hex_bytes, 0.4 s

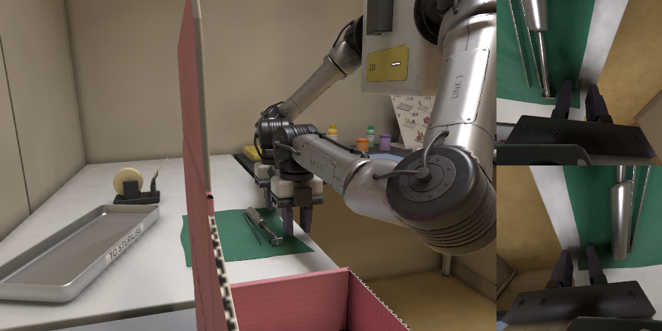R 60 283 848, 0 100 0, -98 1 -20, 26. L 91 282 696, 0 100 0, 98 0 20, 26. Base. Camera 313, -1 21 98, 100 3 0

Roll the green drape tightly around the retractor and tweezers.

7FE8008D7800800800BA38058068D7800800800B9D800800800
